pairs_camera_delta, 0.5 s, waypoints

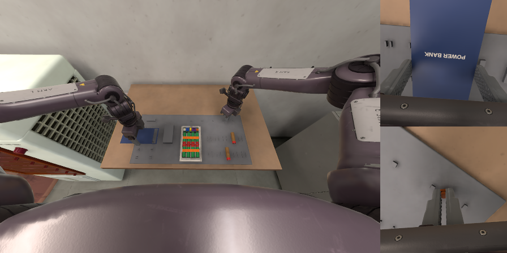R 213 -47 731, 0 52 85, 78 -54 33, 6. L -250 41 630, 0 53 85, 2 -85 53, 87. Base. Head 0 58. Camera 626, 0 -53 -85

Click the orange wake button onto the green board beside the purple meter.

R: position x=-31 y=-8 z=-38 rotation rx=+0.1 ry=+3.8 rz=+6.3 grip=-6 | L: position x=+0 y=+0 z=+0 grip=-4 | base forward=+0 left=+0 turn_left=+0.0
